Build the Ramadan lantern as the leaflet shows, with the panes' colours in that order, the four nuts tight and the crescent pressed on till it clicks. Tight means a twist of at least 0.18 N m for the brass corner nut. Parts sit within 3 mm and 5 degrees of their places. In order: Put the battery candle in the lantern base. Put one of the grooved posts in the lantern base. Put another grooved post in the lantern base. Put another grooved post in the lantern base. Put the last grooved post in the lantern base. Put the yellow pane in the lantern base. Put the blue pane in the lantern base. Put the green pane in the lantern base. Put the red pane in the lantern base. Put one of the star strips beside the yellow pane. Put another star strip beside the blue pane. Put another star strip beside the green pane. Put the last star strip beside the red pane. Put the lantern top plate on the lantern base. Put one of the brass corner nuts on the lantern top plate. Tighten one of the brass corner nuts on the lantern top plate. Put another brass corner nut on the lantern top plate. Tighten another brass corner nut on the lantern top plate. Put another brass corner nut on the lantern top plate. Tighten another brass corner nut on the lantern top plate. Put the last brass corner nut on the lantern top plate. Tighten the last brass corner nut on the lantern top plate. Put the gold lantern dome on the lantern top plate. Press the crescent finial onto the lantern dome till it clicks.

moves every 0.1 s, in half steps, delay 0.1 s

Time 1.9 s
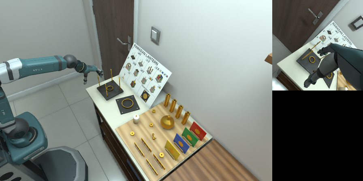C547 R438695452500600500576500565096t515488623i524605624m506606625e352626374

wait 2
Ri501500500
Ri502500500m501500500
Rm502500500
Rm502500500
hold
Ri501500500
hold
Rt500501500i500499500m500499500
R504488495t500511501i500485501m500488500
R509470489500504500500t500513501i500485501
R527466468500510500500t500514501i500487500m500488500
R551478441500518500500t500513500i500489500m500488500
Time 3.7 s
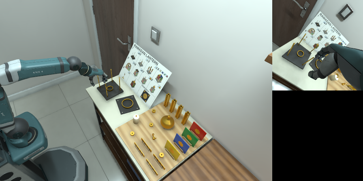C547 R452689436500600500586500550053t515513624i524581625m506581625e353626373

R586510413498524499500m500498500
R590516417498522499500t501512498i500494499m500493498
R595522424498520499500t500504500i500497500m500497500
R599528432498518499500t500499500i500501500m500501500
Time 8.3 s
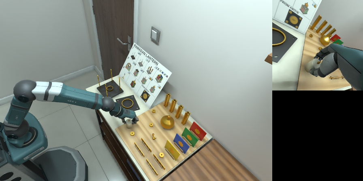C547 R500722386500600500600500509033t515522624i524570625m506570625e389639372

Ri499494499m500493499
R500498500i499493498m500493498
R500496500
hold
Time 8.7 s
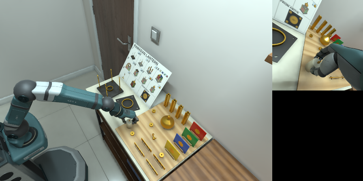C547 R500722386500600500600500509031t515524624i524570625m506570625e389639372

hold
hold
R500498500
R500490500e500492500
R500482500e500482500
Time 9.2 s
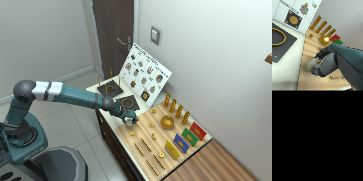C547 R500721386500600500600500509031t515524624i524569625m506570625e389639372

R500472500e500472500
R500464500e500464500
R500454500e500458500
R500446500e498454499
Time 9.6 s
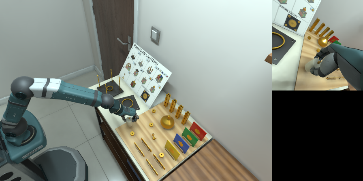C547 R500715386500600500600500509031t515524624i524569625m506570625e389633372

R500446500e497454500
R500452500e500456500
R500458500e500458500
R500458500e500458500
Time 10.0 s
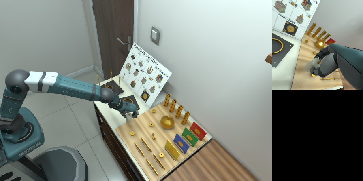C547 R500705386500600500600500509031t515524624i524569625m506570625e389624372

R500458500e500458500
R500456500e500458500
R500458500e500458500
R500460500e500458500
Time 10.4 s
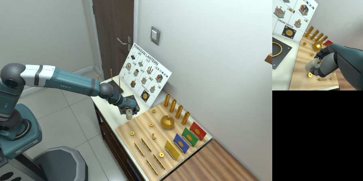C547 R500696386500600500600500509031t515524624i524569625m506570625e389616372

R500462500e500458500
R500456500e500456500
R500452500e500454500
R500454500e500454500
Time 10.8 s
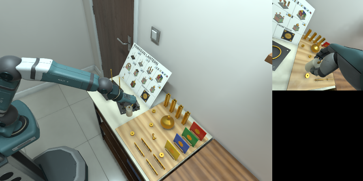C547 R500687386500600500600500509031t515524624i524569625m506570625e389607372

R500456500e500456500
R500456500e500456500
R498456499e500456500
R498458499e500456500
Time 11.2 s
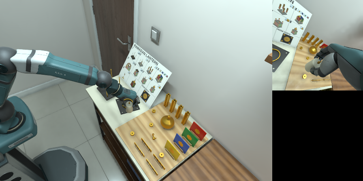C547 R500678386500600500600500509031t515524624i524569625m506570625e389598372

R500454500e500456500
R500456500e500456500
R500456500e500456500
R500458500e500456500
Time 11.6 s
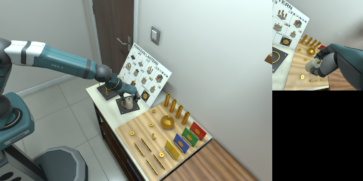C547 R500669386500600500600500509031t515524624i524569625m506570625e389589372

R500454500e500456500
R500456500e500456500
R500458500e502456501
R500466500e504458501
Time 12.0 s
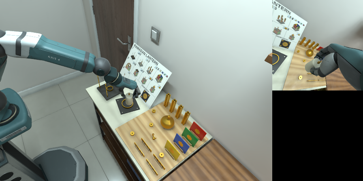C547 R500660386500600500600500509031t515524624i524569625m506570625e389580372

R500476500e503466500
R500486500e503480500
hold
hold
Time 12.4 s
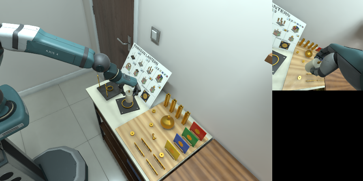C547 R500656386500600500600500509031t515524624i524569625m506570625e389573372

hold
hold
R494484510500498500500
R488476524500496500500
R474496552500490500500
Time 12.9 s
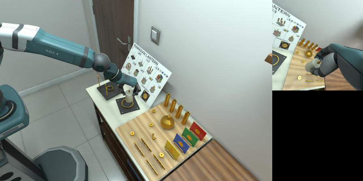C547 R500655387500600500600500510031t515524624i524569625m506570625e389572372

R463528576500486500500
R458548591500482500500
R456552594500482500500
R452552596500480500500
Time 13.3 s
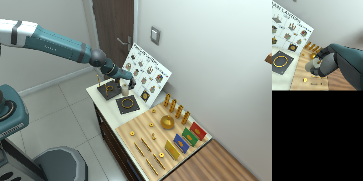C547 R494658400500600500598500519031t515524624i524569625m506570625e386571375

R453552597502480501500
R453552597502480501500
R453552597502480501500
R453550597500480500500
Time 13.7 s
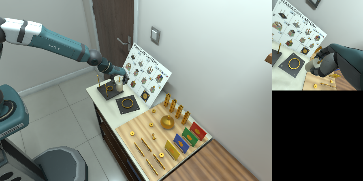C547 R485669419500600500595500532031t515524624i524569625m506570625e386572381

R453550597500480500500
R452552599502480501500
R452552599502480501500
R452552599500480500500t502513497i499494499
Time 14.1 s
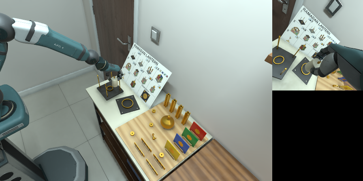C547 R475680438500600500589500545031t515524624i524569625m506570625e388575389

R454552595500480500500
R457560590500482500500
R460572579503486500500
R470586559503490500500
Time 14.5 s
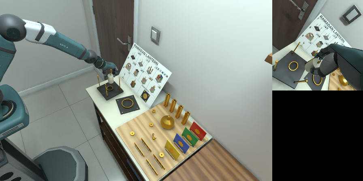C547 R466691456500600499582501557031t516524624i524570625m506570625e391581399

R483592535500494500500
R491580516500496500500
R496558505
R497528500
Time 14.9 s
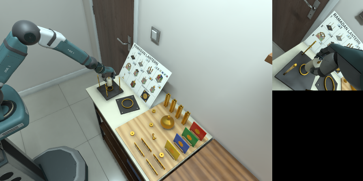C547 R462709465499600499579501562031t516524624i524570625m506570625e396590408

hold
R500500500
hold
R500502500
R498510499501500498500
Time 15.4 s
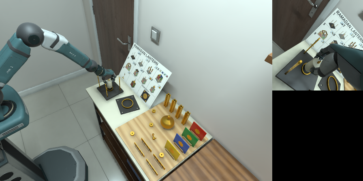C547 R462713465500600500579500562031t516524624i524570625m506570625e397593409

R500520497
R500524497t500512497
R501522498
R500518500
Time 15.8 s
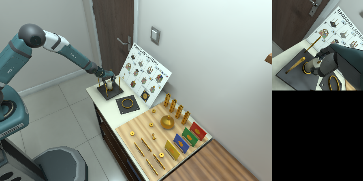C547 R462716464500600500579500562031t516524624i524570625m506570625e399594410

R498516499
R500510500
hold
hold
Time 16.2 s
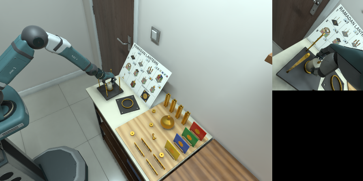C547 R462719464500600500579500562031t516523624i524569625m506570625e400596411

Rt500510498i500496499m500496499
R500500500t500503500i500499500m500499500
R500498500t500499500i500501500m500501500
R500494500t500497500i500503500m500503500
R500476500t500495500i500505500m500505500
R500456500t500493500i500507500m500507500
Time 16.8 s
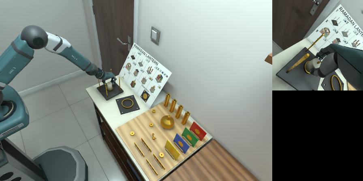C547 R462719464500600500579500562036t516521624i524572625m506572625e400596411

R500438500t500496500i500505500m500505500
R497430500
R482420503500498500500
R461416509500494500500
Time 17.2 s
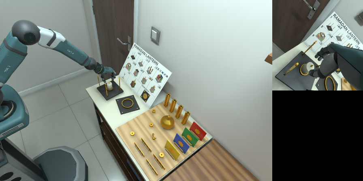C547 R462706465500600501579499562047t515516624i524578625m506578625e395589407

R429434515500488500500
R402460521499484502500
R388480525499482502500
R386490525499480502500
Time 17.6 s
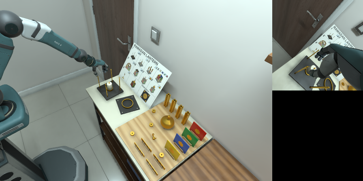C547 R446694468501600501573499568047t515516624i524578625m506578625e384579403

R381494527499478502500
R381494527500478500500
R379494527502478501500
R379494527500476503500
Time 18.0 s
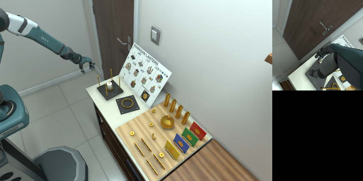C547 R423692472501600501562499579047t515516624i524578625m506578625e374573403

R377494529499474502500
R379494530499474502500
R379494530499474502500
R379494530502474501500
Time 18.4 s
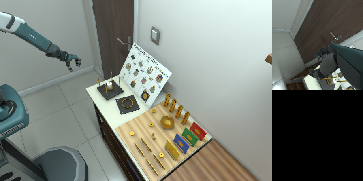C547 R400691477501600500547500588047t515516624i524578625m506578625e364570402

R378494534502472501500
R381494540500472500500
R385494551499472502500
R387494558499472502500
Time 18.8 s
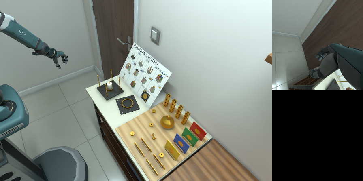C547 R377690484501600500529500596047t515516624i524578625m506578625e356568402

R388494562502474501500
R390492563502476501500
R391492565502476501500
R391494565500476500500
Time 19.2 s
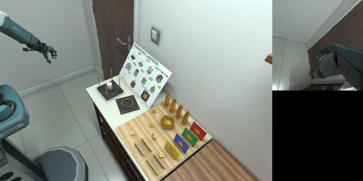C547 R355688496500600500511500599047t515516624i524578625m506578625e350570407

R391494565500478500500
R391494565502480501500
R391494565502480501500
R391494565502480501500
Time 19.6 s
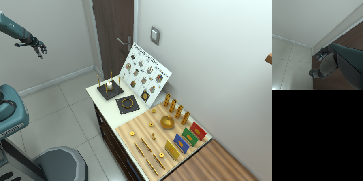C547 R335687509500600500495500600047t515516624i524578625m506578625e343574414

R393494563502482501500
R394494562502484501500
R398494560500484500500
R405500555500486500500
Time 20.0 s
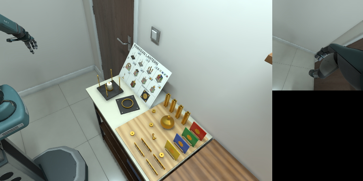C547 R314685522500600500482500598047t515516624i524578625m506578625e336580422

R432516539502490501500
R462530520
R486524507
hold
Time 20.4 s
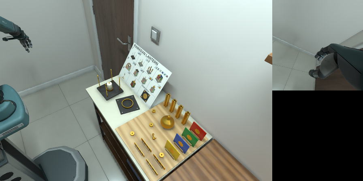C547 R302689529500600500477500597047t515516624i524578625m506578625e330588429

hold
hold
hold
B500500496
B501500488
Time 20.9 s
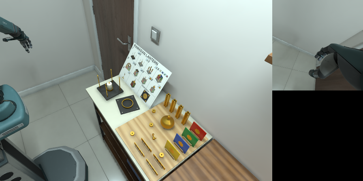C547 R302690529500600500477500597047t515516624i524578625m506578625e330589430

B502500478
R504500501 B503500469
B504500460
B504500452
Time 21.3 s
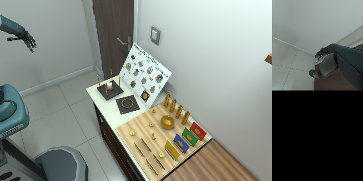C547 R312690531500600500482500598047t515516624i524578625m506578625e334589430

B505500444
R501500498 B506500438
R503500500 B506500432
B507500426
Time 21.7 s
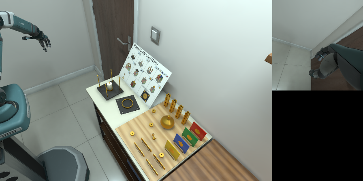C547 R340690533500600500497500600047t515516624i524578625m506578625e347589431

B507499421
B508499417
B507499415
R501498498 B508499413
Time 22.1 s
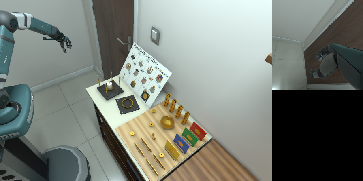C547 R381690529500600500519500598047t515516624i524578625m506578625e365589427

B508499412
B508499413
B508499414
R498500499 B508499416
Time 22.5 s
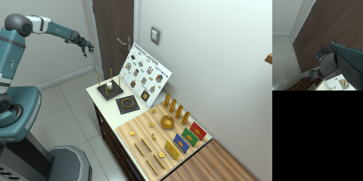C547 R425690514500600500543500590047t515516624i524578625m506578625e384589419

B507499419
B507499424
B507499428
B506500435
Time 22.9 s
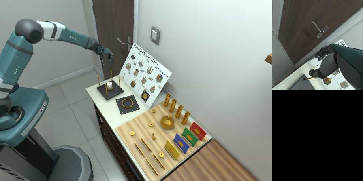C547 R461690490500600500562500578047t515516624i524578625m506578625e399589408

B505500441
R497498500 B504500448
B504500456
R500500500 B503500465
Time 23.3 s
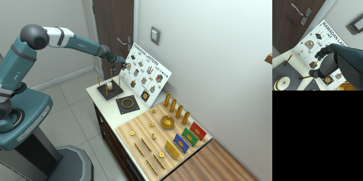C547 R483690468500600500575500566047t515516624i524578625m506578625e409589397

R499500502 B503500473
B501500482
R499500502 B501500491
R499500502 B505500497
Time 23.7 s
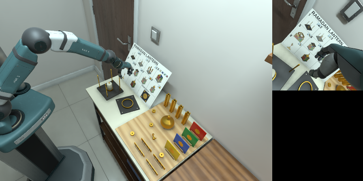C547 R492690456500600500580500560047t515516624i524578625m506578625e412589391

B516500498
R503500497 B529500496
B542500494
B553499492
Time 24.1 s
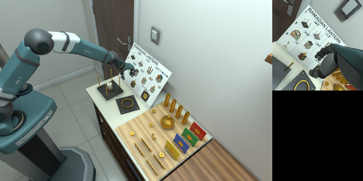C547 R498690452501600500581500559047t515516624i524578625m506578625e418589388

B561499491
B566499491
B567500491
B565499490
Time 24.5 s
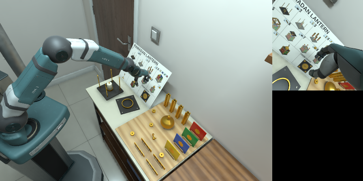C547 R522690437500600500582500557047t515516624i524578625m506578625e440589375

B560499490
B552500492
B542500495
B530500495
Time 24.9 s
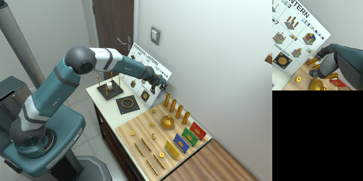C547 R546690421500600500584500555047t515516624i524578625m506578625e462589362

B516500496
hold
hold
hold
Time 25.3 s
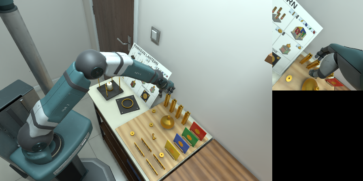C547 R554690416500600500584500554047t515516624i524578625m506578625e469589357

hold
hold
hold
R499496502t500502500i500499500m500499500
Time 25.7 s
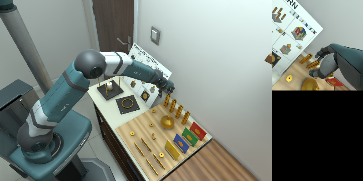C547 R554690416500600500584500554047t515516624i524578625m506578625e469589357

R503486503t500505500i500495500m500495500
R509476511
R523490528500498500500t500504500i500495500m500495500
R539512547500496500500t500504500i500496500m500496500
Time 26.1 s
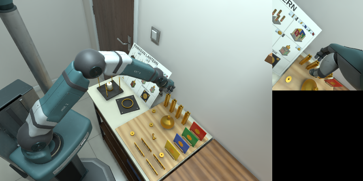C547 R555687417500600500584500554039t516520624i524574625m506574625e469588357

R545532552t500501500i500499500m500499500
R542540547500498500500t500505499i500497499m500497499
R523538528t500501500i500499500m500499500
R509532513t500505499i499497499m500497499
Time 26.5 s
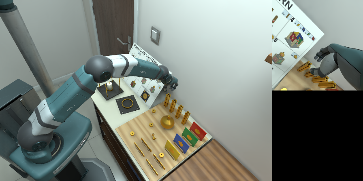C547 R563692426500600500583501556033t516523624i524570625m506571625e475600363

R502520504t499500500i500500501m500499500
Rt500505499i500498500m500497499
Rt500500501i500501500m500500501
Rt500498501i500501500m500502501
